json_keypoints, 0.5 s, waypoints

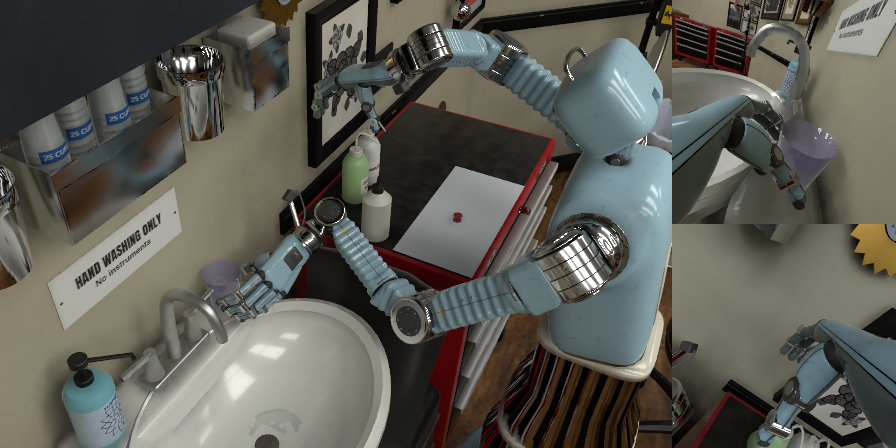R 599 -14 311, 0 0 -100, 100 0 0, 108, tips 16 23 126, 25 155 127, 7 155 127, -11 156 122, -28 156 103. L 686 294 47, 80 21 -56, 25 -97 0, 92, tips 16 -35 127, 25 -144 127, 6 -144 127, -11 -144 122, -28 -147 107. Camera 39 1053 988, 37 -69 -62, -87 -49 1
{"right": {"points": [598.8, -13.7, 430.6, 534.5, -13.7, 310.7, 662.5, -13.7, 310.4], "thumb": [16.1, 22.8, 126.3], "index": [24.9, 155.3, 127.3], "middle": [6.5, 155.1, 127.3], "ring": [-11.4, 155.8, 122.5], "little": [-28.0, 155.9, 103.0]}, "left": {"points": [589.8, 269.2, 113.4, 700.4, 240.0, 46.6, 672.1, 348.8, 46.7], "thumb": [16.0, -34.8, 126.6], "index": [24.8, -143.7, 127.2], "middle": [6.5, -143.8, 127.1], "ring": [-11.3, -144.1, 122.4], "little": [-27.9, -147.4, 106.7]}}

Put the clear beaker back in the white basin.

{"right": {"points": [598.6, -13.8, 430.6, 534.5, -13.8, 310.7, 662.5, -13.8, 310.6]}, "left": {"points": [529.6, 262.7, 157.1, 637.0, 223.2, 90.4, 618.7, 334.3, 90.1], "thumb": [15.9, -34.1, 126.2], "index": [24.8, -144.4, 127.6], "middle": [6.4, -144.4, 127.4], "ring": [-11.2, -144.2, 122.7], "little": [-27.8, -147.4, 106.7]}}
